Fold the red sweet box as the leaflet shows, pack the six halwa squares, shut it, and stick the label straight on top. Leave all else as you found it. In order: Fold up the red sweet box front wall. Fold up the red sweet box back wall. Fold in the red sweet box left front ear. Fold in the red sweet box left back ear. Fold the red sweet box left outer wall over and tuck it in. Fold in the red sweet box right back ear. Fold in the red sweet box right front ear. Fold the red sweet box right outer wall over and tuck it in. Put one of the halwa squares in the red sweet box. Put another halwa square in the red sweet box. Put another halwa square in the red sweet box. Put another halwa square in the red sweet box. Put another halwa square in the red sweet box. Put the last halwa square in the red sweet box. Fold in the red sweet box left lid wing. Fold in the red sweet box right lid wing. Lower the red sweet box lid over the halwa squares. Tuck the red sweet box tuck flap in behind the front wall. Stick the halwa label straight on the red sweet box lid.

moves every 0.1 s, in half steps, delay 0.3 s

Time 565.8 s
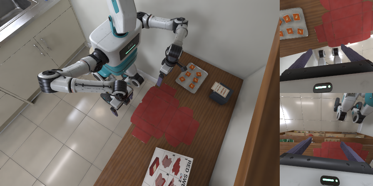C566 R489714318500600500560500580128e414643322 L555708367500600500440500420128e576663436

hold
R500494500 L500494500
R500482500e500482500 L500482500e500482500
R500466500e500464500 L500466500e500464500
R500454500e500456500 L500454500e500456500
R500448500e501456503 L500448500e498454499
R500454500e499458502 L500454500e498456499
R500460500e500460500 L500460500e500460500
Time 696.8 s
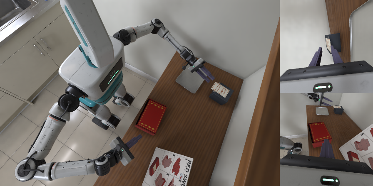C566 R516713274563557552564500423000e398676235 L645725374570521432484598513038e540689464

L527522479498514503500
L527510479
L521502485500502500462
L511500493501500498500
hold
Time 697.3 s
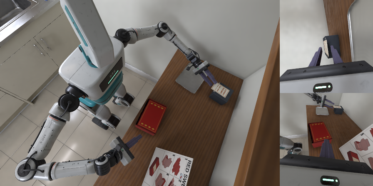C566 R516713274563557552564500423000e398676235 L652731368559520422483598513038e550685452

hold
hold
hold
L491496507
L479486515
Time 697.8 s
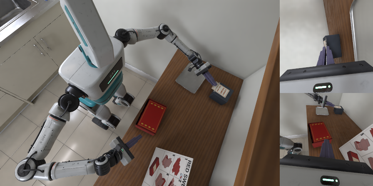C566 R516713274563557552564500423000e398676235 L654731367559520422484598513000e552686448

L470464524
L471434522
L461426502500500500500
L441444467500498500500
L437470446498496499500
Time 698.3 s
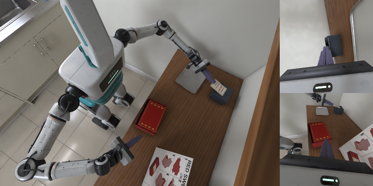C566 R516713274563557552564500423000e398676235 L650725371560520422484598513000e549683454

L448490446
L455502450498498499500
L457502451498498499500
L447502440499496497500
L434500423498494496500e481596473
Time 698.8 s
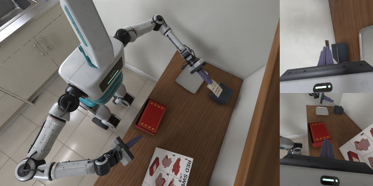C566 R516713274563557552564500423000e398676235 L636714361562520424484598512000e542682463

L426502416497492498500
L424498413498492496500
R523500497 L421500411498492496500
R556500492 L422500409498494496500
R577500488e580530483 L422502409497494498500
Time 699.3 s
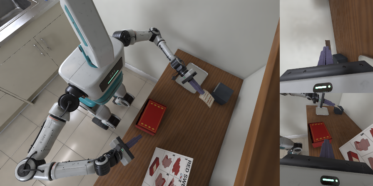C566 R516713274563557552564500423000e398676235 L618715341566518427485598510000e538704458

R583500486e587526487 L420504408497494498500
R583498486 L419502410498494496500
R583500486500502500500 L419502410499494497500
R583500486 L421504411499494497500
R583500486 L422502409498494496500
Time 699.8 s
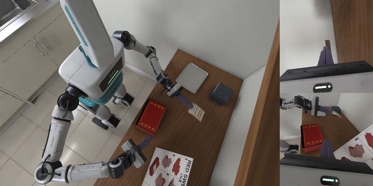C566 R533713271562558553565500424000e414682232 L596716316571514431487599507000e533727435

R581500485 L419502410498494496500
R581498485 L419502410499494497500
R559500491 L440500434498496499500
R525500497 L473500472498498499500
R505498499
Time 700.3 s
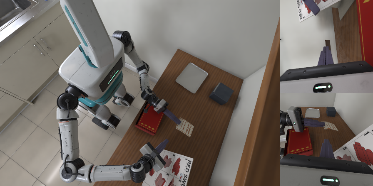C566 R556713267562557553564501423000e438687233 L574716291576511436490599505000e520739406

hold
hold
hold
L502500501
L503500502
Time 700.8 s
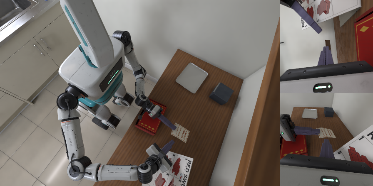C566 R562713267563557552564500423000e445687235 L568716285577510437491599504000e514740396

hold
hold
hold
B495500500
B485500500
B471500500
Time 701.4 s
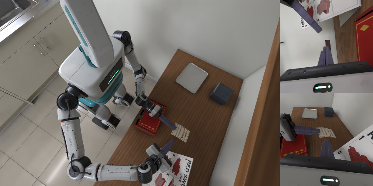C566 R562713267563557552564500423000e445687235 L569716285577510437491599504000e514740396

L497498501500500500500 B458500500
B448500500
B443500500
B442500500
B445500500
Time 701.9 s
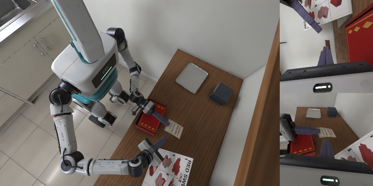C566 R549713274563557552564500423000e435687241 L556717292577510437490599505000e504740402

B452500500
B462500500
B475500500
B490500500
hold
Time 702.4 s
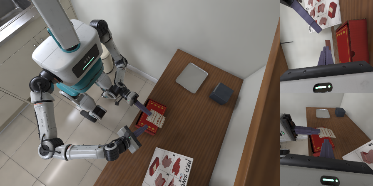C566 R523713288563557552564500423000e408687256 L530716307577510437491599505000e478740417

hold
hold
hold
hold
hold
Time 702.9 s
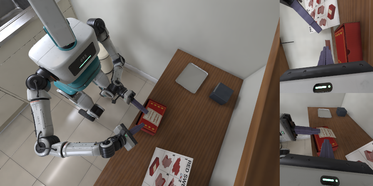C566 R520713290563557552564500423000e403687259 L527717309577510437490599505000e472740420

R532516517 L502536501500498500500
R565532532 L502570504500496500500
R577538539 L501570505500496500500
R576534536 L495546504
R574536535 L493528503
R570540535 L496520502
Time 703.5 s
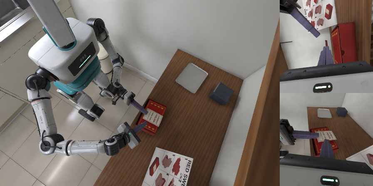C566 R526716294563558553564501423000e410689262 L527724309578510438490599505000e470741422

R543544521 L499510502
R515548506 L500504500
R501542498
R501528498 L500500500500500500514
R500514500 L500498500500500500509
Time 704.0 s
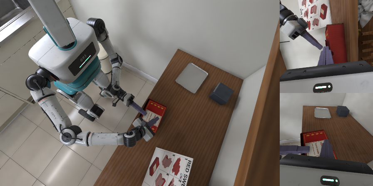C566 R544727303562558553564501423000e427692272 L526732310579510439490599504000e467743424

hold
hold
hold
hold
L497502501
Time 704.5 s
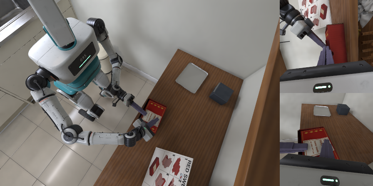C566 R545732303564557553564500423000e427695273 L526731310579510439491600504012e467743424

L490500506
L477496512
L458492519
R496508500 L449488530500502500522
R483494506 L479480550500508504500
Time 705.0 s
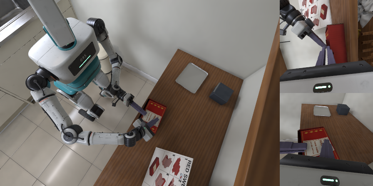C566 R545732303564556553564500423000e427695273 L525732311579510439491599504008e466743424

R468482514 L517472569499516509500e548488587
R464488518 L533466578501522510500
R464508518 L533462578501522510500
R478520510 L534464576499522509500
R492518502 L534464576499522509500
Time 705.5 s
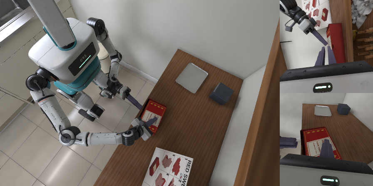C566 R541731304563557552564500423000e423695270 L519727322574513434487599505023e467744438

R500510500 L533464578501522510500
L530468571501520510500
L521480543500512504500
R497506501 L508494514
R481494508
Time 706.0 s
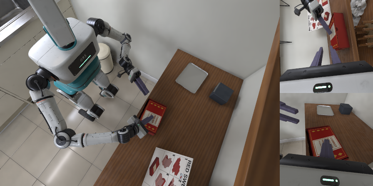C566 R536733307564557552564500423000e418697268 L528717344557519420480597509030e486725470

R468482514
R464488518
R464508518
R478520510
R493518503
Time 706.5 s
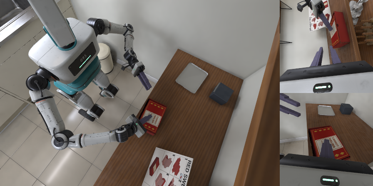C566 R532731308563557552564500423000e415696266 L530714350552520417478597510030e488716479

R499510502
hold
hold
R498504496499500502530
R492482486
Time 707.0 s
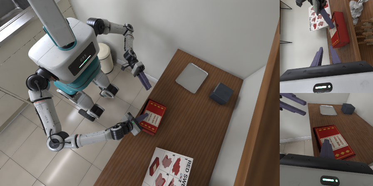C566 R527733311564557552564500423000e410697264 L530714350552520417479597510030e488716479

R485456470
R475448448
R467458431
R465464423
R465464423
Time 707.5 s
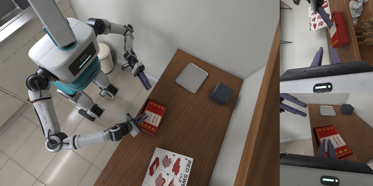C566 R526729308563557552564500423021e409695263 L530715350552520417478597510030e488716479

R465466423
R466468428
R479480457
R494494487
hold
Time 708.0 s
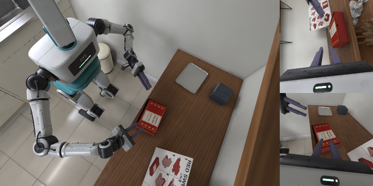C566 R516718287563557552564500423030e399690259 L530714350552520417478597510030e488716479

hold
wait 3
L501500498
R501502498
hold
R500500500
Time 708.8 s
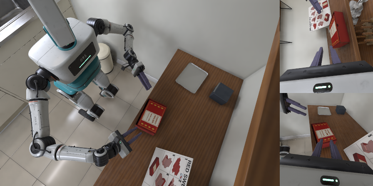C566 R513715282563558552564500423030e397689258 L530714350552520417478597510030e488716479

hold
hold
hold
hold
hold
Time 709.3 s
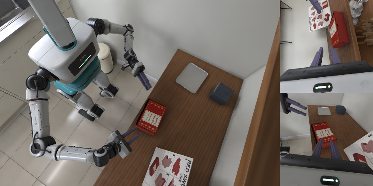C566 R513715282563557552564500423030e397689258 L530714349552520417478597510030e488717479

hold
hold
hold
hold
hold
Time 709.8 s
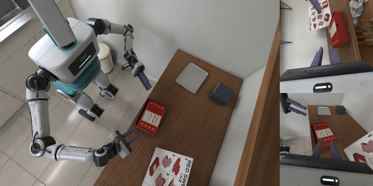C566 R513715282563558552564500423030e397689258 L530714349552520417478597510030e488717479

done
